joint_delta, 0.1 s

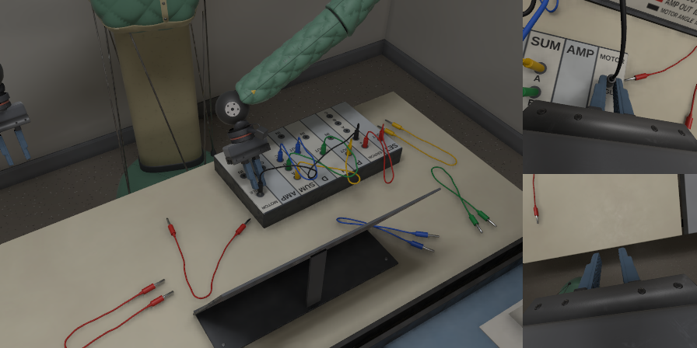R joints 32 63 -32 125 61 -82 26, 684 -355 1034, 39 14 -91, 35 -94 0, 29. L joints 93 42 -124 115 38 -69 114, 755 216 895, 55 20 -81, 35 -94 0, 13. Torso joints 775. Camera 1775 8 1938, -70 15 -70, 21 98 0

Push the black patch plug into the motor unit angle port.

R501499499499500499500500 L490497500493493504502487
